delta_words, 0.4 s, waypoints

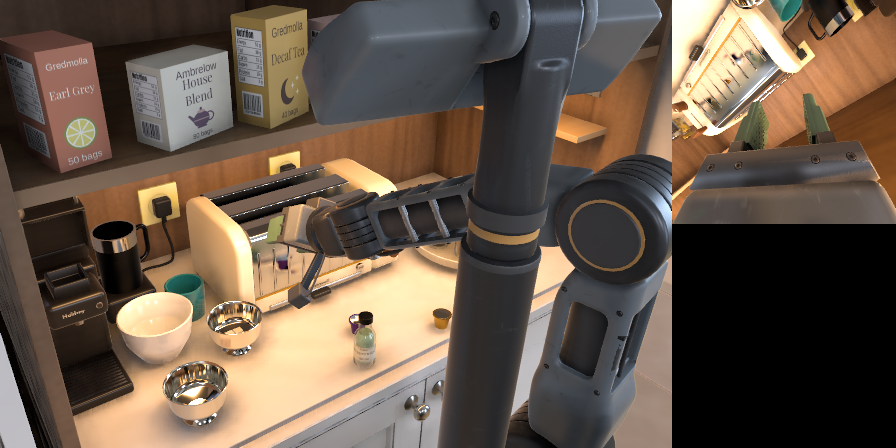R -69 479 843, -56 47 68, -81 -48 -34, 45. Camera 732, 0 48 88, 100 0 0

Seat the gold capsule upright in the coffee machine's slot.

R right 56 down 24 away 19 tipnear 17 cw 11 tipleft 16
